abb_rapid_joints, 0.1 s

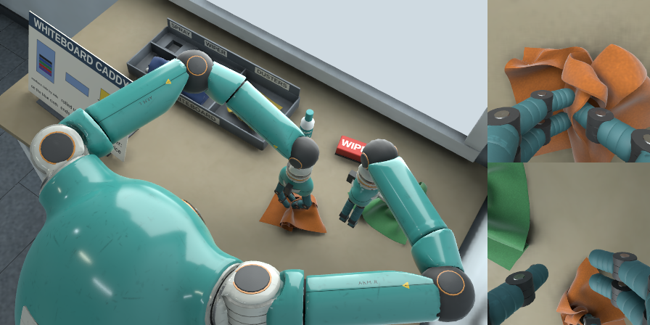R joints 97 81 -72 114 95 -84 -125, 464 -269 130, -1 -1 -100, -100 0 1, 34, tips 0 -26 146, 12 25 147, -12 25 147. L joints 121 17 -100 82 -79 66 -4, 435 -114 35, 0 1 -100, -1 -100 -1, 0, tips 0 11 145, 12 -3 146, -12 -4 147. Torso joints 407. Base. Camera -176 -375 1264, 44 30 -85, 60 -80 3
T_ROB_R: MoveAbsJ [97.3,81.3,-71.8,113.6,95.0,-84.4,-125.1], vmax, fine, tool0;
T_ROB_R: g_MoveTo 34.1;
T_ROB_R: Set_thumb [0.0,-26.2,145.5];
T_ROB_R: Set_index [11.5,25.0,146.5];
T_ROB_R: Set_middle [-11.5,25.0,146.8];
T_ROB_L: MoveAbsJ [121.1,16.8,-100.2,81.5,-78.8,65.8,-3.6], vmax, fine, tool0;
T_ROB_L: g_MoveTo 0.0;
T_ROB_L: Set_thumb [0.0,11.4,144.7];
T_ROB_L: Set_index [11.5,-3.0,146.1];
T_ROB_L: Set_middle [-11.5,-4.4,146.5];
Set_torso [407.3];
Set_base [0.0,0.0,0.0];

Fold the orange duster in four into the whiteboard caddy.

T_ROB_R: Set_thumb [0.0,-26.3,145.5];
T_ROB_R: Set_index [11.5,25.5,146.5];
T_ROB_R: Set_middle [-11.5,25.1,146.7];
T_ROB_L: MoveAbsJ [121.1,16.7,-100.2,81.4,-78.8,65.7,-3.6], vmax, fine, tool0;
T_ROB_L: Set_thumb [0.0,-5.6,135.7];
T_ROB_L: Set_index [11.5,7.0,139.1];
T_ROB_L: Set_middle [-11.5,7.6,139.5];
